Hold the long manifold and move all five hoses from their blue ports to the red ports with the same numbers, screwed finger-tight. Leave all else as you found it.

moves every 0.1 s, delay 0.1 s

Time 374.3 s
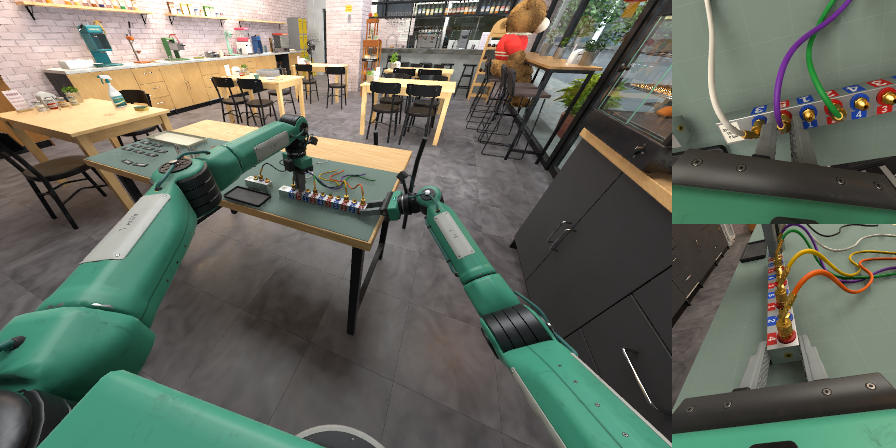C540 R528615404414537535538500593035e593612295 L472611427500600498557498418015e431559344

R501499499 L502499499500513500500
hold
L502499498501501499500
hold
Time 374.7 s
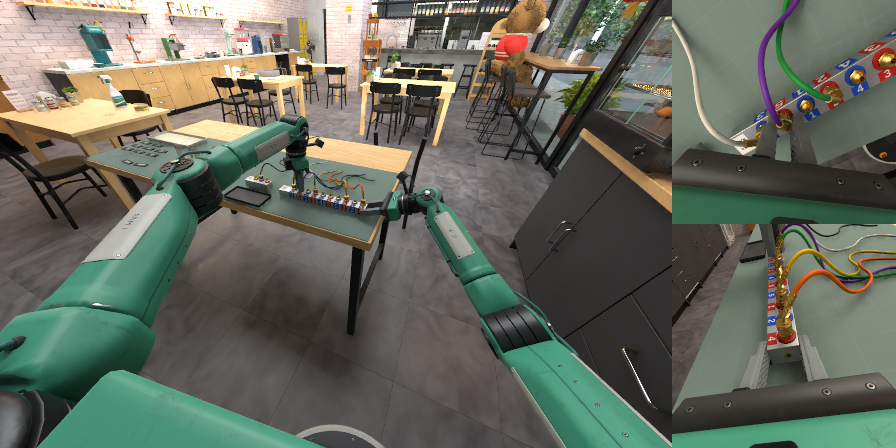C540 R528615404414537535538500592035e593612295 L472611427499600498540499408015e431559344

hold
L502498498500500500510
L502498498500500500503
hold
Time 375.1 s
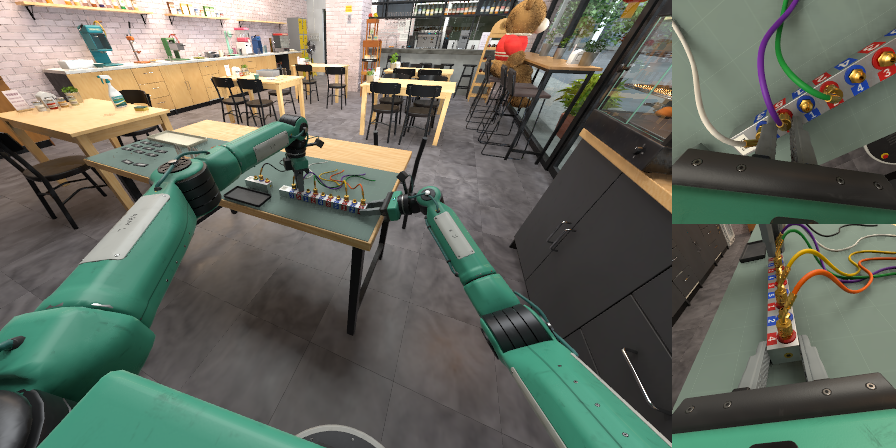C540 R528615404414537535538500592035e593612295 L473611427500600499539499408025e431559344

hold
hold
hold
L501499499500499500500
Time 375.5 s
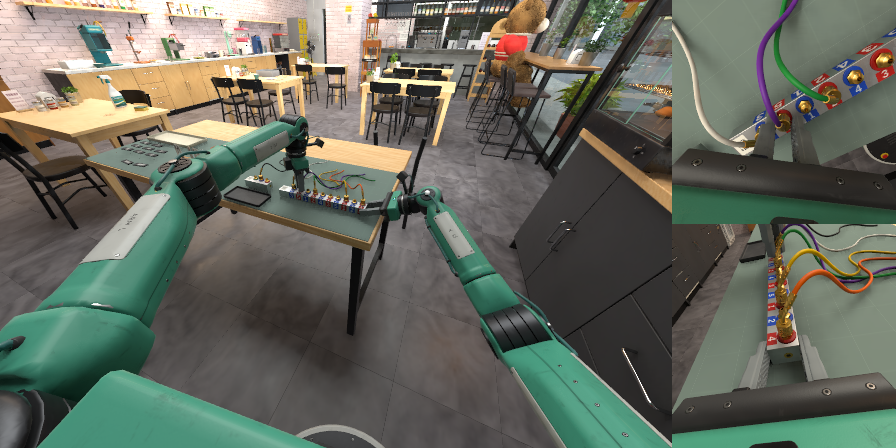C540 R528615404414537535538500592035e593612295 L473611427500600499540499408018e430559344

L501499499500484500500
L501499498500464500500
L500499498500453501500
L500499498500450501500
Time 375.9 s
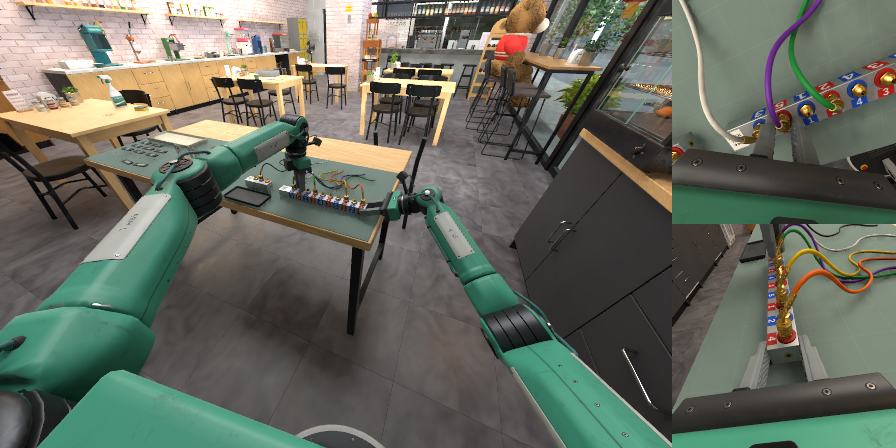C540 R528615404414537535538500592035e593612295 L473611427500600498569499428018e431560344

L499494493500464500500
L496488487500484500500
L491485488
L485487494
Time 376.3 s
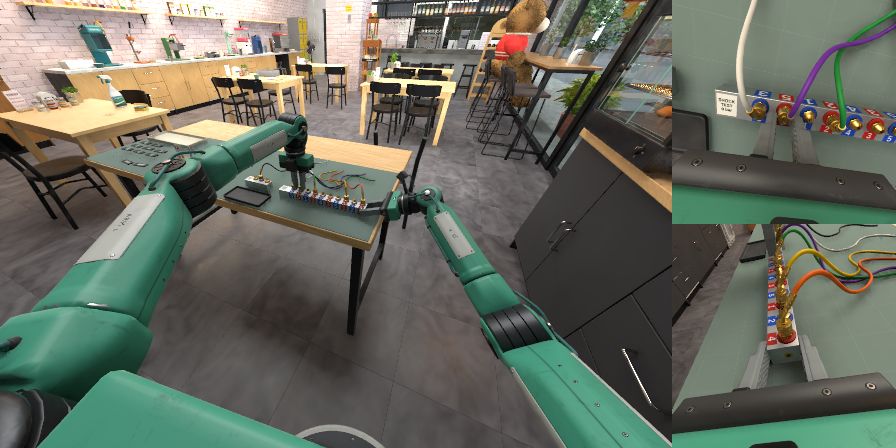C540 R528615404414537535538500593035e592612295 L471608424500600498593500462018e425558343

L483493500
L485499503
L491501503
hold
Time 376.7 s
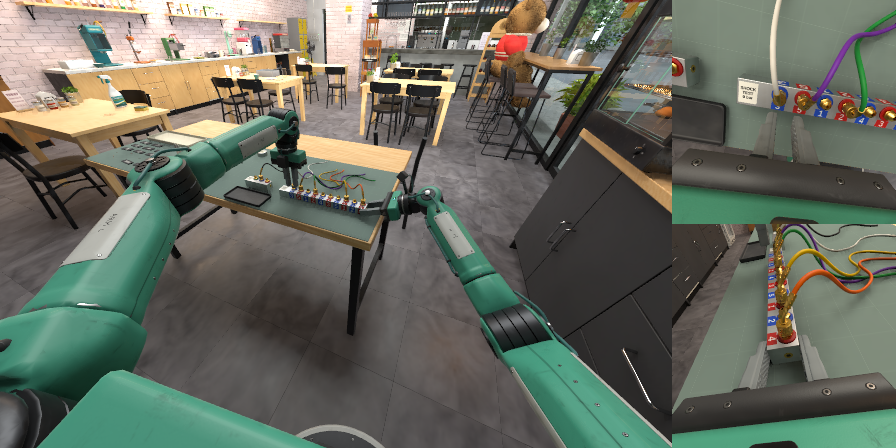C540 R528615404414537535538500593035e593612295 L465606425500600498592499462018e422558342

hold
L501504502500500500503
L501509506
L503510507501501501500
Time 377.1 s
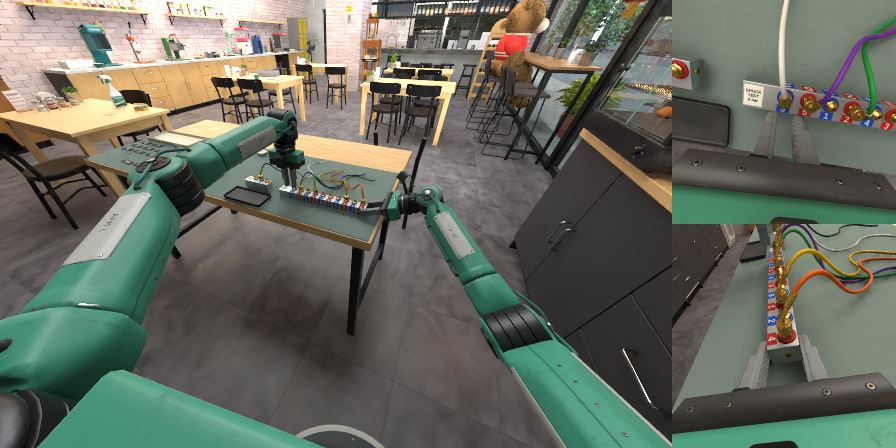C540 R528615404414537535538500593035e593612295 L464608426500600498592499462021e425559343

L504506507
L503502507
L503500505
hold
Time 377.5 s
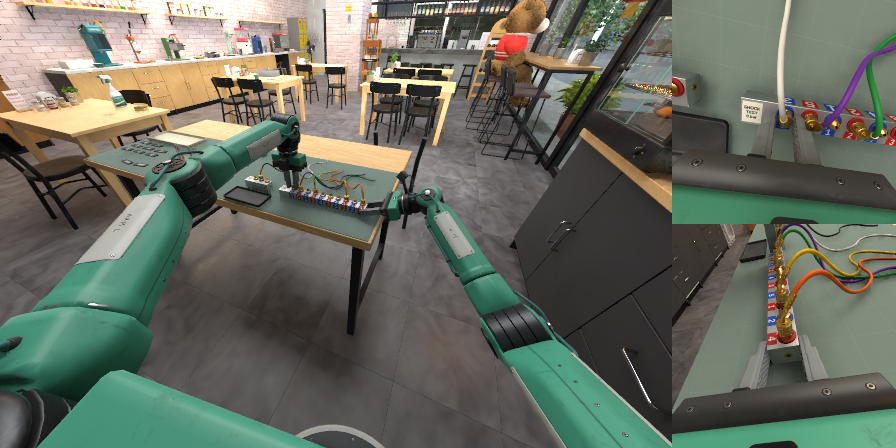C540 R528615404414537535538500593035e593612295 L466611430499600499592500461021e430559344

L501499499
hold
hold
L501499498500500500491
hold
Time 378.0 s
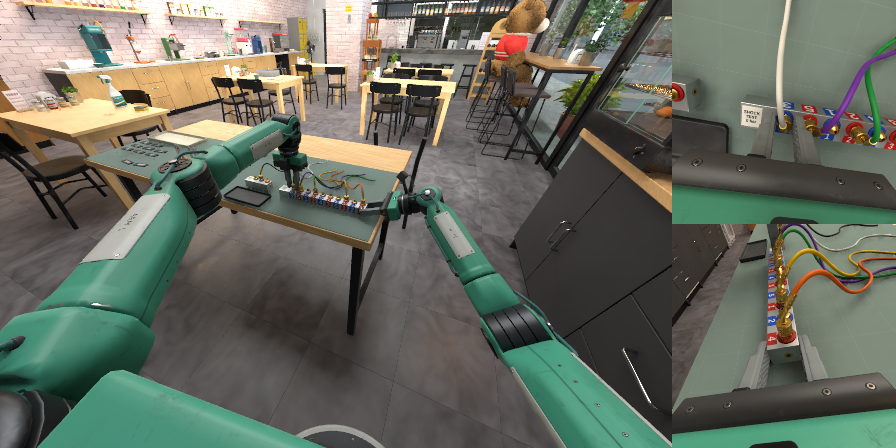C540 R528615404414537535538500593035e593612295 L466611430499600499592500461021e431559344

L501499498500500500492
L501499499500496500500
L501499499500477500500
L501499498501456500493
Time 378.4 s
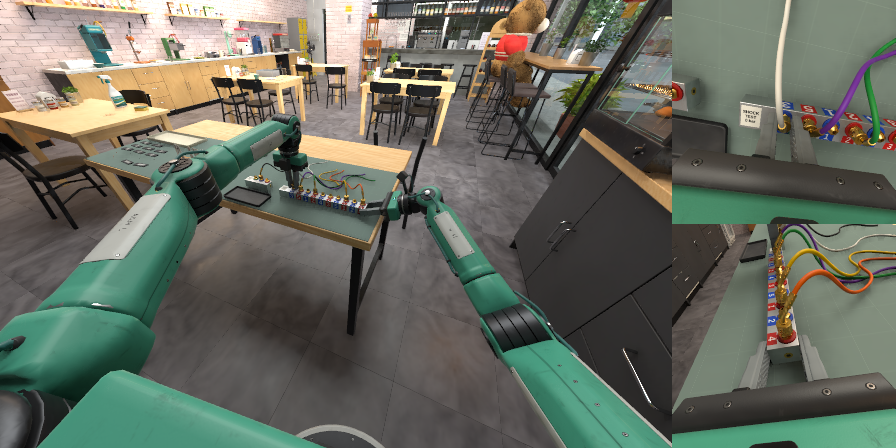C540 R528615404414537535538500593035e593612295 L466611430500600498594500467015e431559344

L500499498501446500500
L500499498500448500510
L501499498500467500503
hold
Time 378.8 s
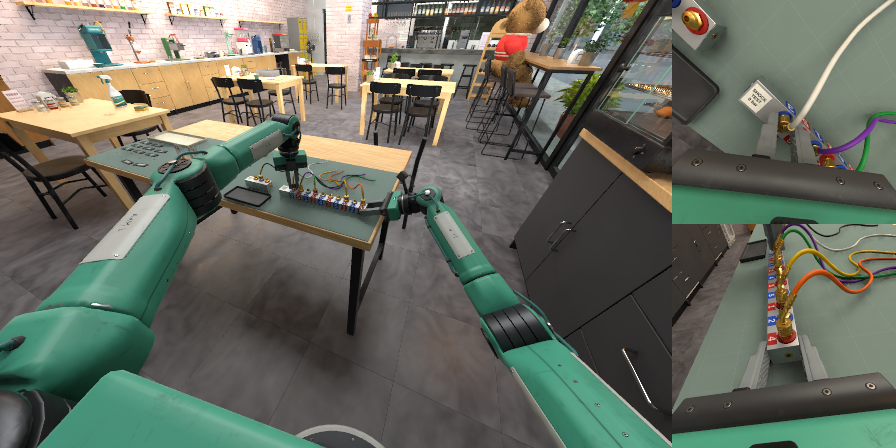C540 R528615404414537535538500593035e593612295 L466611430500600499592501539025e431560344

hold
L500498498500504500500
L500498498500523500500
L500498498500544500500
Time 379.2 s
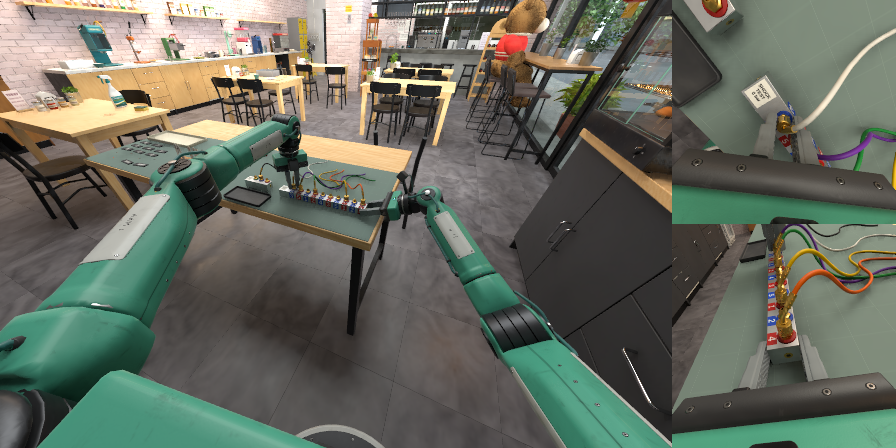C540 R528615404414537535538500593035e593612295 L466611430500600499593500536018e430560344

L501498498500553500500
L501499498500556500500
L501499498500556500500
L500499499500555500500
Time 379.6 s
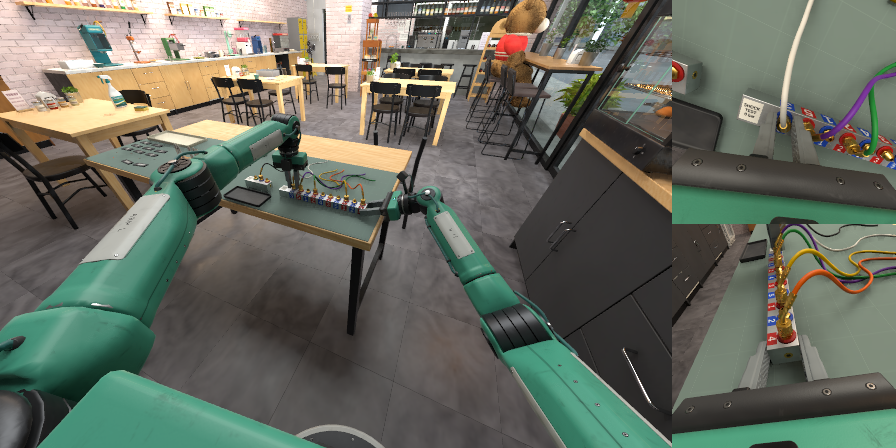C540 R528615404414537535538500593035e593612295 L466611430500600499591500459018e430559344

L501498499500556500500
L501498498500548500492
L500498498500509500500
L500499498500467500500
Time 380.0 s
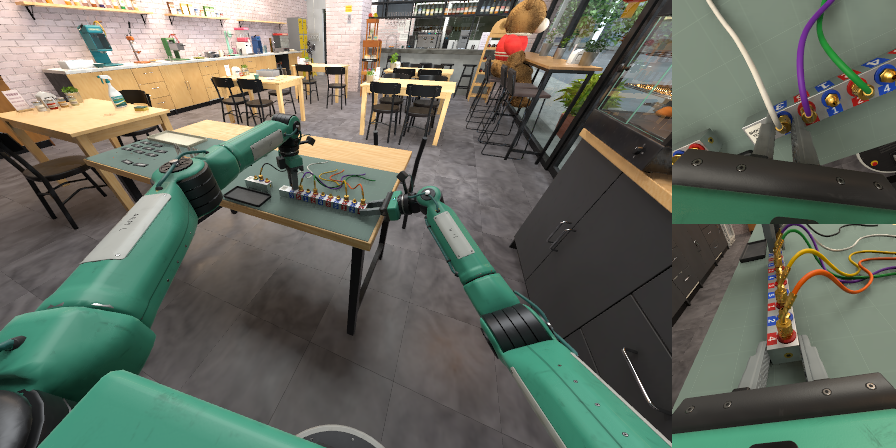C540 R528615404414537535538500593035e593612295 L466611430500600499542499409015e431559344

L500499498500448501493
L500499498500444501500
L500499498501444500500
L500499498501444500500
